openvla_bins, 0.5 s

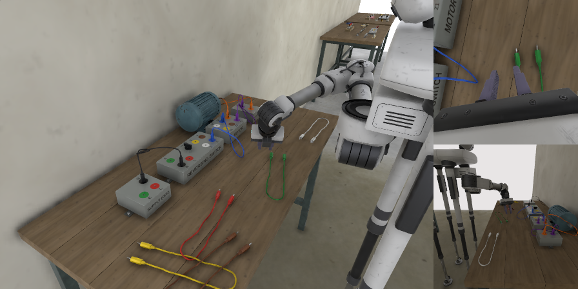R 186 7 1101, 7 47 88, 99 8 -12, 30. Base. Camera 646, 0 -86 -52

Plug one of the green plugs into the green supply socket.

149 142 150 126 139 136 69 128 128 128
